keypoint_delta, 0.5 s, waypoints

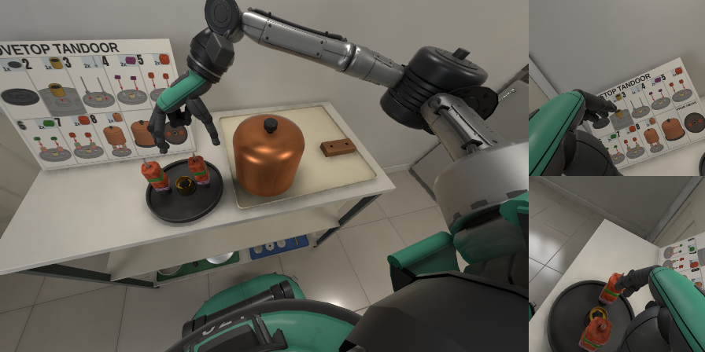R -141 273 274, 5 97 -22, -98 0 -22, 90, tips 15 -5 124, 24 100 125, 6 99 125, -10 40 66, -22 39 59. L -367 80 131, 12 91 40, 32 35 -88, 96, tips 15 12 123, 21 -106 124, 4 -106 125, -13 -107 122, -28 -104 102. Base. Camera 445, 5 81 58, 100 -6 0

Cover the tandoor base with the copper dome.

R581465516456504498528505543t500519500i500478500m500484500r500500500l500500500 L500500500 B500500500
